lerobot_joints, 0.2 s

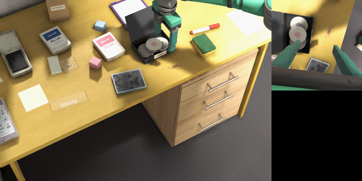R joints 4 87 -99 71 -90 80 -53, 688 339 135, 1 0 -100, -87 -50 -1, 92. Camera -488 456 1462, 58 0 -82, -1 -100 -1
{"j1.pos": 4.4, "j2.pos": 87.3, "j3.pos": -99.4, "j4.pos": 70.7, "j5.pos": -90.2, "j6.pos": 79.9, "j7.pos": -53.1, "grip.pos": 72}

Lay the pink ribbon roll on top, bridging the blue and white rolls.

{"j1.pos": 7.6, "j2.pos": 88.1, "j3.pos": -98.3, "j4.pos": 77.3, "j5.pos": -90.1, "j6.pos": 81.4, "j7.pos": -49.9, "grip.pos": 72}
